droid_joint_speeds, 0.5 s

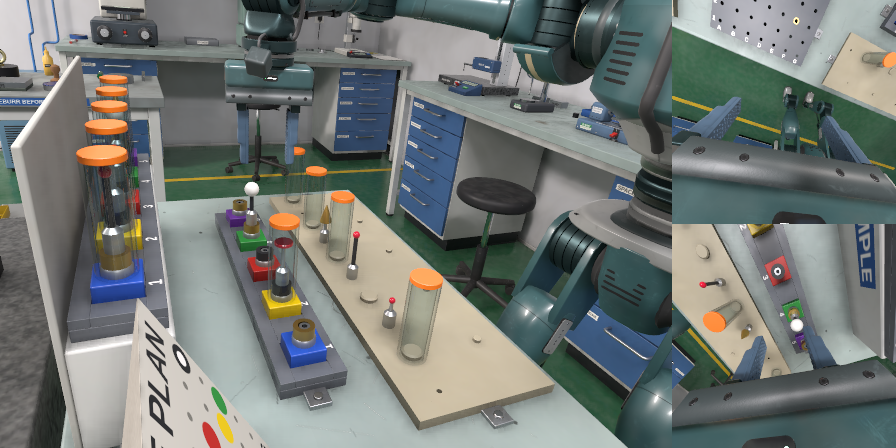R joints 97 46 -99 80 -85 87 143, 538 -285 1016, 0 0 -100, 95 -32 0, 51. L joints -25 131 41 116 126 -82 46, 371 251 1159, 0 0 -100, 0 -100 0, 110. Torso joints 439. Base. Camera 794 304 1213, -49 -76 -42, -86 51 8

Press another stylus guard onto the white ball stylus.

[-0.05, 0.15, -0.05, 0.77, -0.11, -0.12, 0.42, 0.51, -0.01, 0.00, -0.01, 0.01, -0.01, 0.02, 0.00, 0.00, 0.007, 0.000, 0.000, 0.000]
